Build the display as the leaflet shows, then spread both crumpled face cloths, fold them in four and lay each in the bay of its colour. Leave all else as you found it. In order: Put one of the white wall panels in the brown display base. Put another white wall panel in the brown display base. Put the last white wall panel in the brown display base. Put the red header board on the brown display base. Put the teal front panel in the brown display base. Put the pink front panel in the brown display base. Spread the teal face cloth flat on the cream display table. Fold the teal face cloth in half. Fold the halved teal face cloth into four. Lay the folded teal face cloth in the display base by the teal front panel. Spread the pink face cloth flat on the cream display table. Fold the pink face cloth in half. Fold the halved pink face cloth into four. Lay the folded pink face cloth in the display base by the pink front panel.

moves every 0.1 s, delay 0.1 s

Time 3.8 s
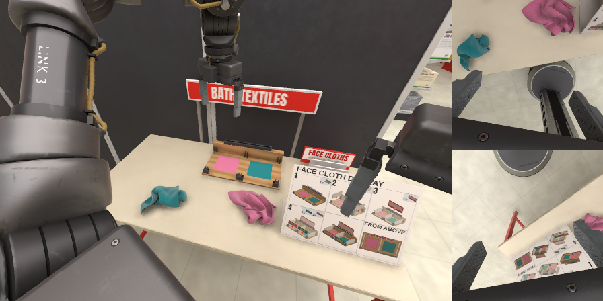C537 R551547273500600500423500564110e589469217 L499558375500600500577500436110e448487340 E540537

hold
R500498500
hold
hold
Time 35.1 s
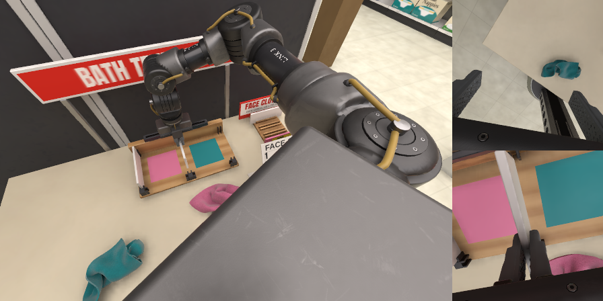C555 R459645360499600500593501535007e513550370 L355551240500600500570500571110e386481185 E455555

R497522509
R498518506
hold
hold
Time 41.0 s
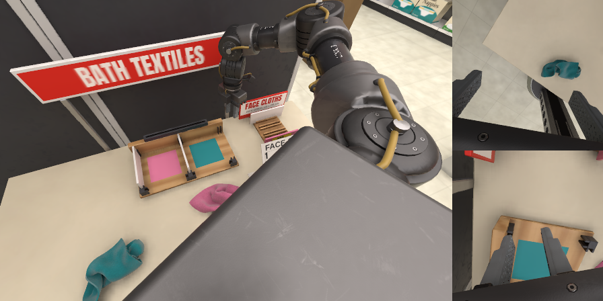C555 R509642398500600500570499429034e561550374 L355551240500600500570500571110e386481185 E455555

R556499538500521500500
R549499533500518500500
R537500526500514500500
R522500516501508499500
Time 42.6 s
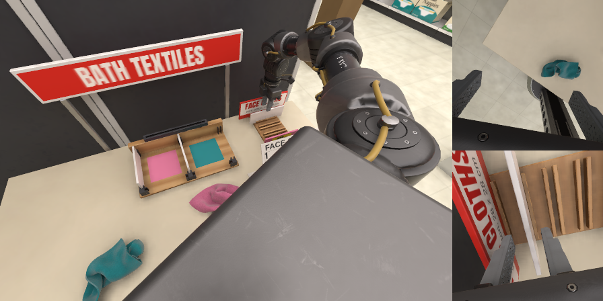C555 R551655424500600500535500406034e569559372 L355551240500600500570500571110e386481185 E455555

R502524501
R501513500
R500504500
hold
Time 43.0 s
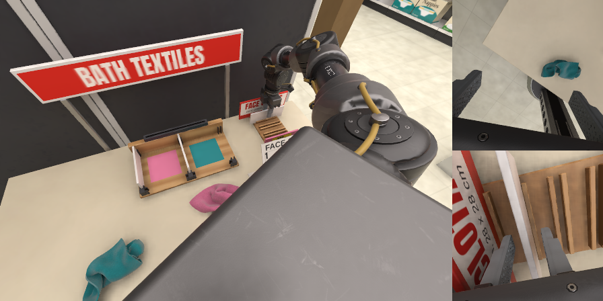C555 R554667424500600500535500406034e565566372 L355551240500600500570500571110e386481185 E455555

hold
hold
R500499500500500500466
hold
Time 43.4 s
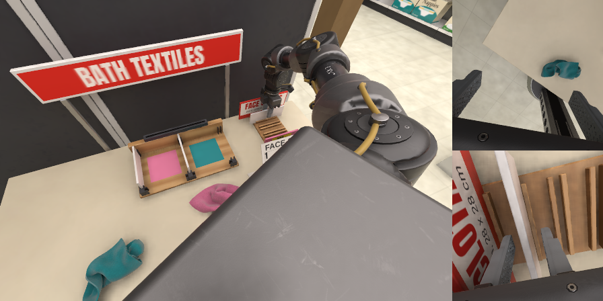C555 R554667424500600500535500406034e565565372 L355551240500600500570500571110e386481186 E455555

R500500500
hold
hold
hold
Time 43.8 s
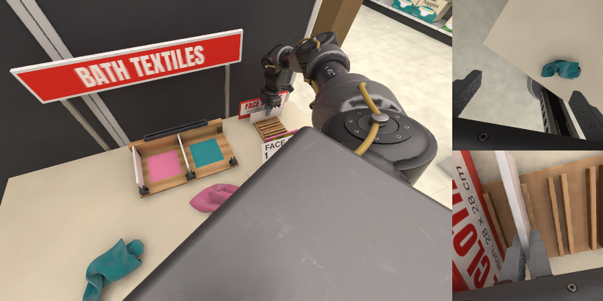C555 R554667424500600500535500406007e565565372 L355551240500600500570500571110e386481186 E455555

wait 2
R500486500
R500472500
R500457500
R499451498
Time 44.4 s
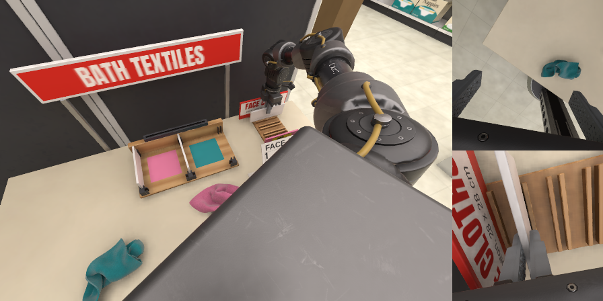C555 R554662424500600500535500406007e568562372 L355551240500600500570500571110e386481185 E455555

R496447495500496500500
R491450490500491500500e517470498
R481462481499481500500 Le500500500
R472475473499473500500e512484497
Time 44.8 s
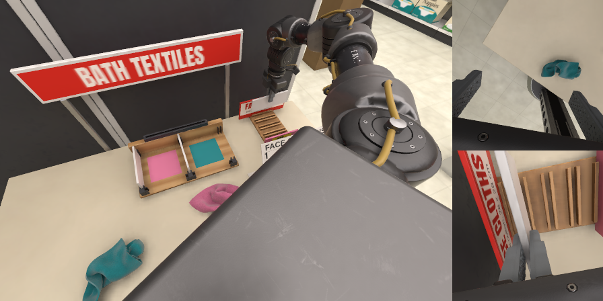C555 R553642423500600501540501408007e576551371 L355551240500600500570500571110e386481185 E455555

R468490468499468499500e506492498
R466495467500467500500e503491499
R467501466499466500500e498497501
R466500466499466501500
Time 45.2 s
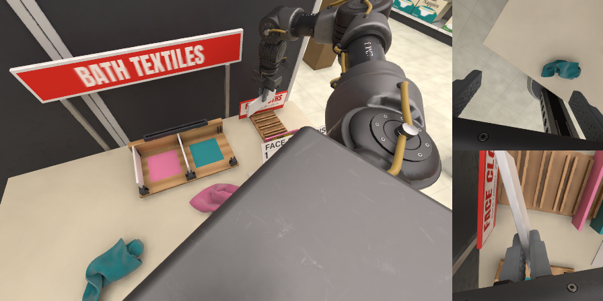C555 R541635411501600500573500432007e579545370 L355550240500600500570500571110e386481186 E455555

R467502467499467500500
R467503467500467500500
R467507467500467500500
R467510466499467501500
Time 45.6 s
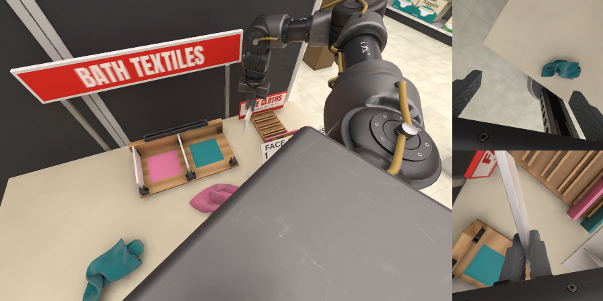C555 R529636399501600500595499467007e576545371 L355551240500600500570500571110e386481185 E455555

R467514466499467500500
R469515468500468500500e475503507
R474515474500474500500e476504506
R481511481500482501500e483503505
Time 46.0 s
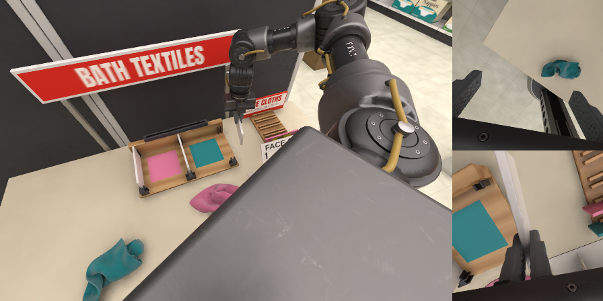C555 R514641384501600500598499519007e567547373 L355551240500600500570500571110e386481185 E455555

R490506489499490501500
hold
R500500500
hold
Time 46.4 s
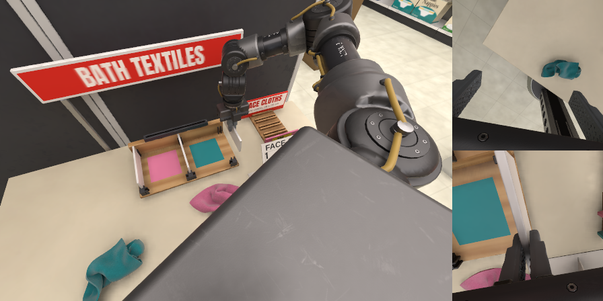C555 R509644379500600500593500536007e563548374 L355551240500600500570500571110e386481185 E455555

hold
R491507501
R483516502501500499500
R483522503
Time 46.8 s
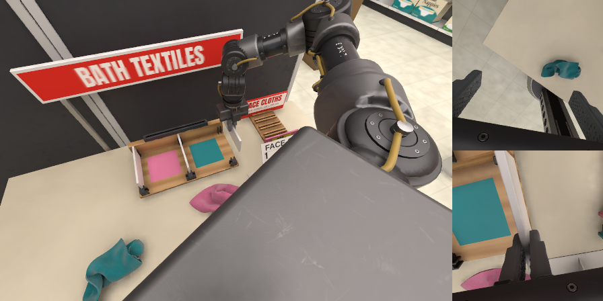C555 R508645379500600500593501536007e562548374 L355551240500600500570500571110e386481186 E455555

R488522504
R495515502
hold
hold
